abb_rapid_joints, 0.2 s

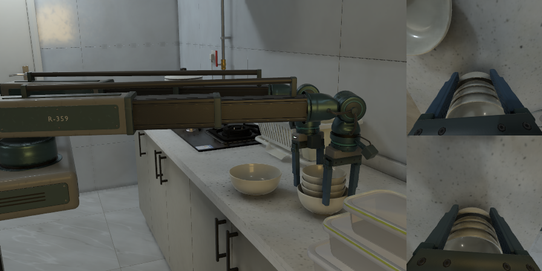R joints 19 178 178 4 -91 -108, 769 -398 65, 1 8 -100, -100 1 -1, 64. L joints -30 198 230 5 -88 -60, 769 -263 65, 0 -9 -100, 100 1 -1, 64. Torso joints 644. Camera 130 -1207 489, 32 91 -25, 94 -34 -3
T_ROB_R: MoveAbsJ [18.9,178.3,178.3,4.3,-90.8,-108.2], vmax, fine, tool0;
T_ROB_R: g_MoveTo 64.2;
T_ROB_L: MoveAbsJ [-29.7,198.4,229.8,4.6,-87.6,-59.6], vmax, fine, tool0;
T_ROB_L: g_MoveTo 63.9;
Set_torso [644.5];

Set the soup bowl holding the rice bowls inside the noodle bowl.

T_ROB_R: MoveAbsJ [18.5,177.9,177.9,5.3,-91.3,-108.4], vmax, fine, tool0;
T_ROB_R: g_MoveTo 64.0;
T_ROB_L: MoveAbsJ [-30.1,199.6,231.0,5.5,-87.1,-59.8], vmax, fine, tool0;
T_ROB_L: g_MoveTo 64.0;
